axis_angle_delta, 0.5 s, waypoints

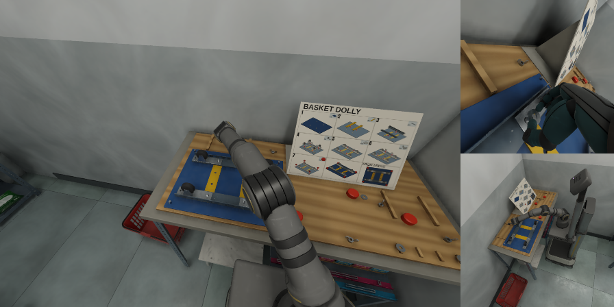R 533 189 928, 4 2 -100, 22 -97 -1, 10, tips 14 23 91, 15 53 92, 5 38 53. Base. Head 11 45. Camera 20 175 1494, 69 14 -71, 19 -98 0

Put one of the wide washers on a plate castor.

position: -0.1 -0.1 -1.5; rotation: 0.19 -0.98 -0.02 2.4; gripper: 0.0; thumb: 0.1 0.5 -0.2; index: 0.1 -0.5 -0.2; middle: 0.0 0.0 0.0
base: 0.0 0.0 0.0
